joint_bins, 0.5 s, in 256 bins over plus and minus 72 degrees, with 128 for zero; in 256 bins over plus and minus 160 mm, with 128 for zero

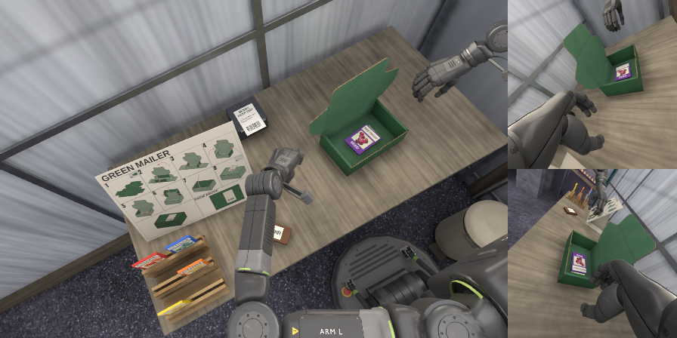R joints 80 57 -78 89 114 -64 -49, 491 -229 168, 1 7 -100, 27 96 7, 42, tips 15 19 125, 21 75 125, 4 75 125, -12 76 121, -27 78 109. L joints 93 68 -100 101 112 -40 -30, 483 257 155, 8 -13 -99, -61 78 -15, 44, tips 15 -18 124, 24 -77 125, 6 -76 125, -10 -41 66, -21 -39 59. Torso joints 343. Base. Camera 178 430 1008, 39 -8 -92, -44 -89 -11

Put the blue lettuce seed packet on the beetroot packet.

128 128 128 128 128 128 128 112 128 128 128 128 128 128 128 128 128 128 128 128 128 128 128 133 149 130 125 124 121 135 116 128 128 128 128 128 128 128 128 128 128 128 128 128 128 128 128 128 128 128
